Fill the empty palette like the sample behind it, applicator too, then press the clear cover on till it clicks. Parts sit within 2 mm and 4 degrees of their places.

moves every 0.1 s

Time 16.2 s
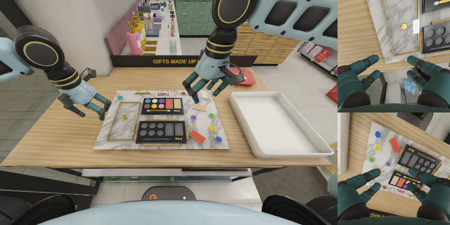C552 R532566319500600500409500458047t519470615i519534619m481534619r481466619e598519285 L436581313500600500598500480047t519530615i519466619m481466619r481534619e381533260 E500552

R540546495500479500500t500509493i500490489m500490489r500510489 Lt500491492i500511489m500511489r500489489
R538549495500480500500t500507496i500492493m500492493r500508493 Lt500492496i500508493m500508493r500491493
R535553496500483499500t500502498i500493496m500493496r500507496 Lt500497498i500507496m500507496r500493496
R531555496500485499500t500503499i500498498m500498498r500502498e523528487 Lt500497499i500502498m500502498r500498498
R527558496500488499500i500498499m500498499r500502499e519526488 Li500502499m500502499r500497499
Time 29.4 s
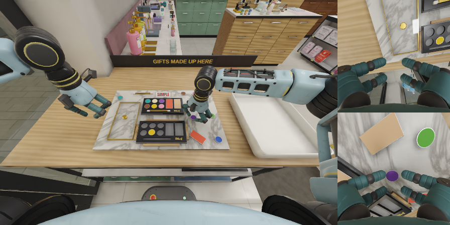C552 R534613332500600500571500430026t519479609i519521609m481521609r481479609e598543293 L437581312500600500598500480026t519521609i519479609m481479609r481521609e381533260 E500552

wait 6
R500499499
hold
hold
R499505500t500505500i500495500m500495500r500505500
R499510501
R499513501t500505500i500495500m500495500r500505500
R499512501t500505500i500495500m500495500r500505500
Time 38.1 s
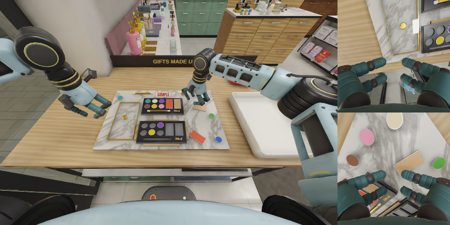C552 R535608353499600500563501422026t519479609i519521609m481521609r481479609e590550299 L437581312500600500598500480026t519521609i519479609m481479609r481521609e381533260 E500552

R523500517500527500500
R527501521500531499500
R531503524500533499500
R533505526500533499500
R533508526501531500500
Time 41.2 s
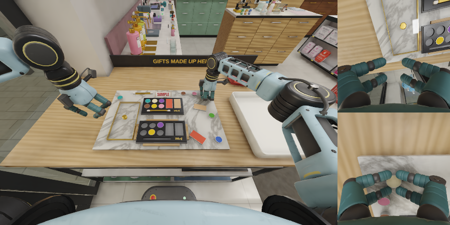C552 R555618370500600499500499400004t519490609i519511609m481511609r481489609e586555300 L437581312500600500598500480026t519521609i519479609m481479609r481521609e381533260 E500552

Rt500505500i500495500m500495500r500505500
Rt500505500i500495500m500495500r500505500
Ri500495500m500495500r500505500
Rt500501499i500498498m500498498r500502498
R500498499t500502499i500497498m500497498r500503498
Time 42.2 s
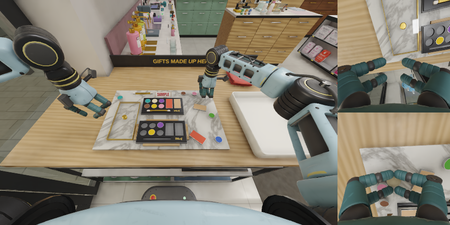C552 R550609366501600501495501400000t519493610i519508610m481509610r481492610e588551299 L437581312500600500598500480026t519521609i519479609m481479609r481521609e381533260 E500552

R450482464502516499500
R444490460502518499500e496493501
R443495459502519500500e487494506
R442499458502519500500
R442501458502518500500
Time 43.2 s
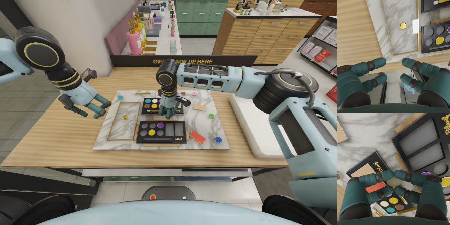C552 R502608333506600506445509417000t519493610i519508610m481509610r481492610e573549304 L437581312500600500598500480026t519521609i519479609m481479609r481521609e381533260 E500552

R446507461502517500500 Le501498500
R451509464502516500500
R461510471501513500500
R474511479501509500500
R486508488
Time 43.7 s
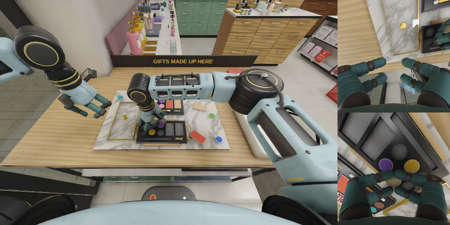C552 R485611321509599507430511429000t519493610i519508610m481509610r481492610e556549305 L437581312500600500598500480026t519521609i519479609m481479609r481521609e381532260 E500552

R495505494500502501500
hold
hold
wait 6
R501499500
R502500500
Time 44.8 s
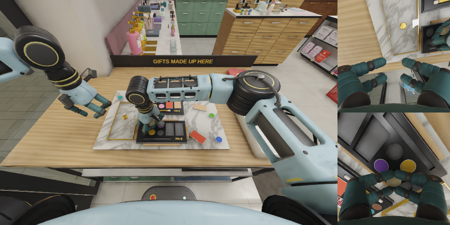C552 R484612320508599507429510430000t519493610i519508610m481509610r481492610e555550305 L437581312500600500598500480026t519521609i519479609m481479609r481521609e381532260 E500552

hold
hold
R501499499
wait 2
R501500499
R500502499501500500500
R500503499
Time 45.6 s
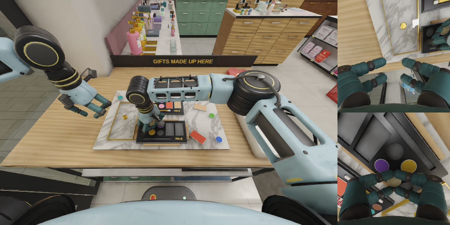C552 R484613321508599507429510430000t519493610i519508610m481509610r481492610e555551305 L437581312500600500598500480026t519521609i519479609m481479609r481521609e381532260 E500552

R500504499
R500504499500500501500
R501503498499500502500
R501503498497500504500
R501502499495500505500
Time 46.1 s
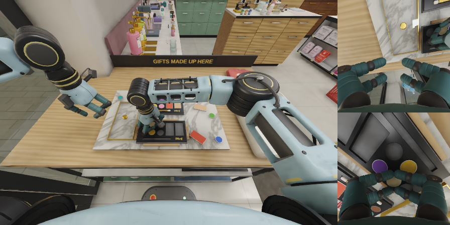C552 R483614320506600506429509430000t519493610i519508610m481509610r481492610e555552305 L437581312500600500598500480026t519521609i519479609m481479609r481521609e381532260 E500552

R501502499495500505500
hold
hold
hold
R501499499i500497498r500503498
Rt500498500i500501499m500500499r500499499
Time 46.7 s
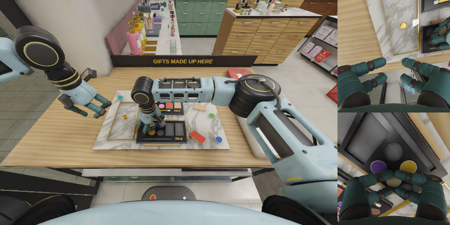C552 R483615320502600502429503430000t519493610i519508610m481509610r481492610e557553305 L437581312500600500598500480026t519521609i519479609m481479609r481521609e381532260 E500552

R501497499t500491500i500508499m500507499r500493499
R501495499t500487500i500512499m500512499r500488499
R501491499t500488500i500512500
R503487501r500492500
R511482508
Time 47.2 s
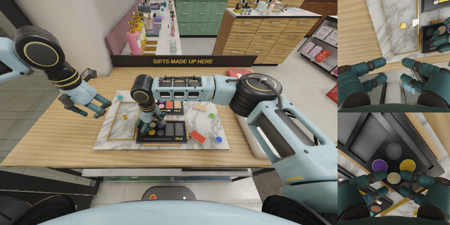C552 R483613320502600502429503430024t519480610i519520609m481519609r481481609e558552305 L437581312500600500598500480026t519521609i519479609m481479609r481521609e381532260 E500552

R520480517
R531483528
R539488537
R544494541
R546497543499500500500
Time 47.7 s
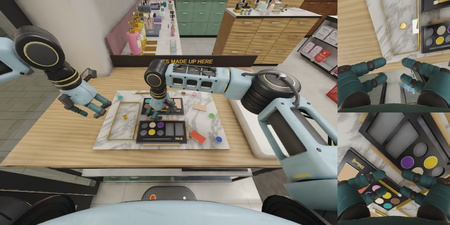C552 R495606332501600502429502430026t519479610i519521610m481521609r481479609e567550305 L437581312500600500598500480026t519521609i519479609m481479609r481521609e381532260 E500552

R546499542e523500497
R546500543e519499497
R546502543500500500500e515499497
R546503543
R546504542
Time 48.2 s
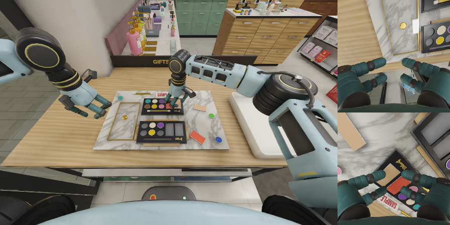C552 R514607351501600500429501429026t519479610i519521610m481521609r481479609e575551304 L437581312500600500598500480026t519521609i519479609m481479609r481521609e381532260 E500552

R546504543
R545505542500500500500
R544506542
R541508538
R536510533
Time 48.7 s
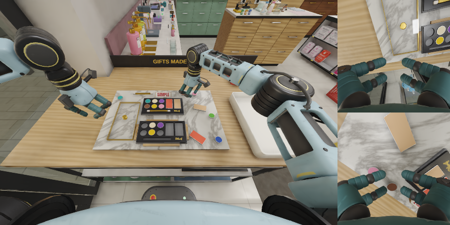C552 R533610369500600499429499429026t519479610i519521610m481521609r481479609e573552304 L437581312500600500598500480026t519521609i519479609m481479609r481521609e381532260 E500552

R526511523
R517510514
R508507506
hold
hold
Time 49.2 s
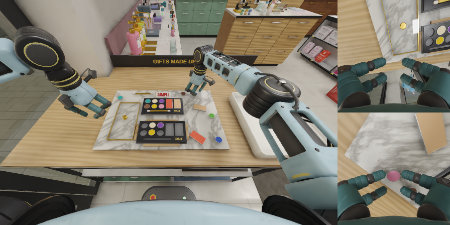C552 R540613375501600499429500429026t519479610i519521610m481521609r481479609e569554304 L437581312500600500598500480026t519521609i519479609m481479609r481521609e381532260 E500552

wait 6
R500499498
hold
hold
hold
R501504498500500501500t500505500i500495500m500495500r500505500
R501509498
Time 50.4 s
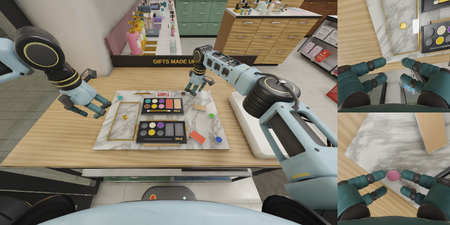C552 R540614375501600500429500429025t519479610i519521609m481520609r481479609e569554304 L437581312500600500598500480026t519521609i519479609m481479609r481521609e381532260 E500552

R501513498t500505500i500495500m500495500r500505500
R501512499t500505500i500495500m500495500r500505500
R500509499t500505500i500495500m500495500r500505500
Rt500505500i500495500m500495500r500505500
Rt500505500i500495500m500495500r500505500
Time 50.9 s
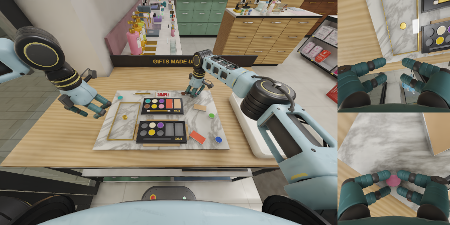C552 R540618376500600500429500429009t519488610i519513609m481512609r481487609e568557304 L437581312500600500598500480026t519521609i519479609m481479609r481521609e381532260 E500552

R501500498t500505500i500495500m500495500r500505500
Rt500505500i500495500m500495500r500505500
Rt500505500i500495500m500495500r500505500
Rt500501499i500499499m500499499r500501499
Rt500502498i500498498m500497498r500502498
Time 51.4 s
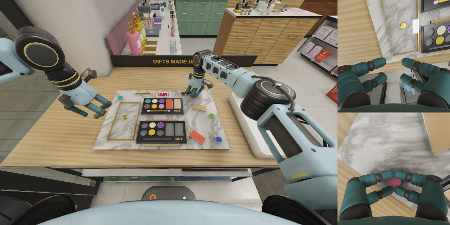C552 R540618376500600500429500429000t519493610i519508610m481509610r481492610e568557305 L437581312500600500598500480026t519521609i519479609m481479609r481521609e381532260 E500552

R501498498i500497498r500503498
R501492498
R499483495
R494472489e512484499
R485469477501500500500
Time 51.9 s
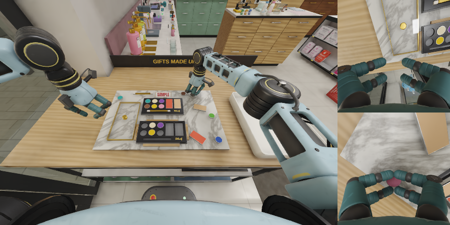C552 R539614374500600500429500429000t519493609i519508610m481509610r481492610e570554304 L437581312500600500598500480026t519521609i519479609m481479609r481521609e381532260 E500552

R476473464501500499500
R469482453501500499500
R464490447501500499500
R462495445501500499500
R462498445501500498500
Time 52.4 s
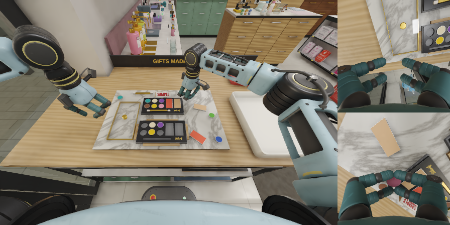C552 R526606357502600503429503429000t519493609i519508610m481509610r481492610e581549302 L437580312500600500598500480026t519521609i519479609m481479609r481521609e381532260 E500552

R462500445501500498500
R462501445501500498500e493497502
R461503445e489497503
R461504445501500499500
R461505445501500499500
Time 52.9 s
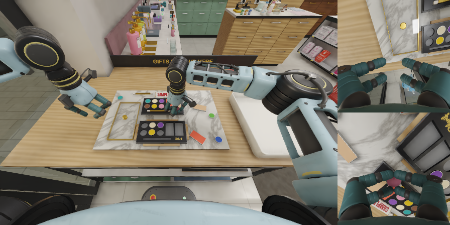C552 R510607335505600505429507430000t519493609i519508610m481509610r481492610e578549303 L437581312500600500598500480026t519521609i519479609m481479609r481521609e381532260 E500552

R462506445501500498500
R464508448
R467510453500500499500
R474511462500500499500
R483510474
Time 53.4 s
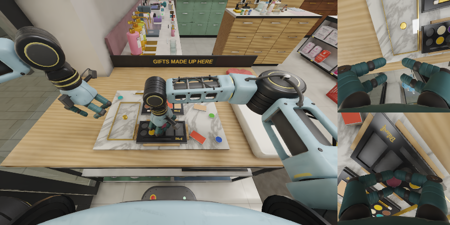C552 R495610314508599507430510430000t519493609i519508610m481509610r481492610e567550305 L437581312500600500598500480026t519521609i519479609m481479609r481521609e381532260 E500552

R491508485500500500500
R497505493
hold
hold
hold
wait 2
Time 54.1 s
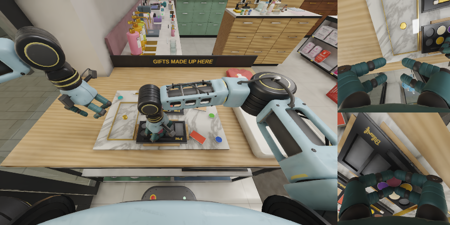C552 R493613311508599507430510430000t519493609i519508610m481509610r481492610e565552305 L437581312500600500598500480026t519521609i519479609m481479609r481521609e381532260 E500552

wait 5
R501500500
R501502500501500501500
R501504500e501498501
R501504499
R501504499
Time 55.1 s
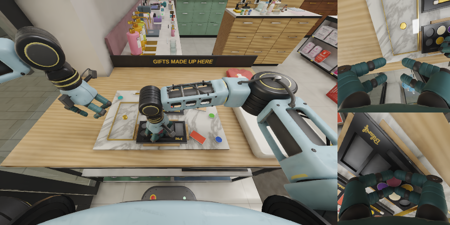C552 R493614311507599508429510430000t519493609i519508610m481509610r481492610e565551305 L437581312500600500598500480026t519521609i519479609m481479609r481521609e381532260 E500552

R501503499499500501500
R501503499497500503500
R501502499495500505500
R502502499495500505500
hold
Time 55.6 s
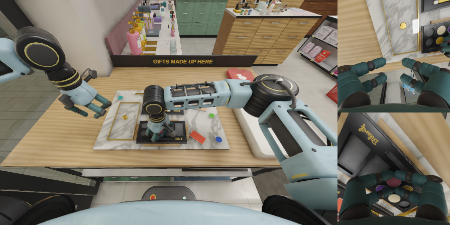C552 R493615311502600503429504429000t519493609i519508610m481509610r481492610e567553305 L437581312500600500598500480026t519521609i519479609m481479609r481521609e381532260 E500552

hold
hold
R501499499t500502499
Rt500498500i500501499m500501499r500499499
R501497499t500491500i500508500m500507500r500492500
R501495499t500487500i500512500m500512500r500488500
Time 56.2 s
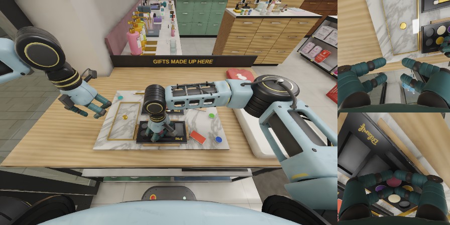C552 R493615311502600502429503429003t519491609i519509609m481510609r481491609e568553305 L437581312500600500598500480026t519521609i519479609m481479609r481521609e381532260 E500552

R501491500t500488500i500512500r500488500
R502487502500499500500
R507482512500498500500
R513479524500496500500
R520483539500494500500
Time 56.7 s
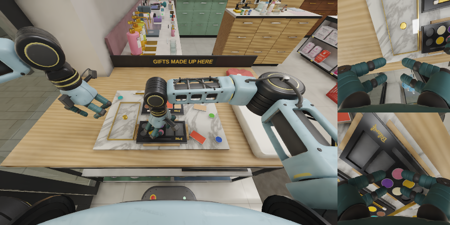C552 R495609315502600502431503428026t519479609i519521609m481520610r481479609e570551305 L437581312500600500598500480026t519521609i519479609m481479609r481521609e381532260 E500552

R525489549501492501500
R528495556501491501500
R529498558501491500500
R529500559501491500500e504500499
R529502559501491500500e499500500
